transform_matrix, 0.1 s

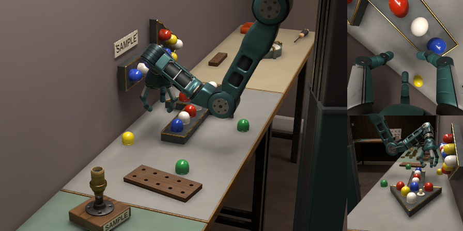R 412 -214 102, -3 -18 -98, 14 97 -18, 60, tips 0 -38 152, 33 19 152, -33 19 152. Base. Camera 330 1646 887, 2 -91 -41, -100 -2 0
matrix: -0.990 0.139 -0.027 0.412 0.142 0.973 -0.180 -0.214 0.001 -0.182 -0.983 0.102; gripper: 0.060; thumb: 0.000 -0.038 0.152; index: 0.033 0.019 0.152; middle: -0.033 0.019 0.152
base: 0.000 0.000 0.000

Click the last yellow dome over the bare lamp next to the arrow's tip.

matrix: -0.995 0.096 -0.023 0.442 0.099 0.972 -0.211 -0.167 0.002 -0.213 -0.977 0.094; index: 0.034 0.019 0.152
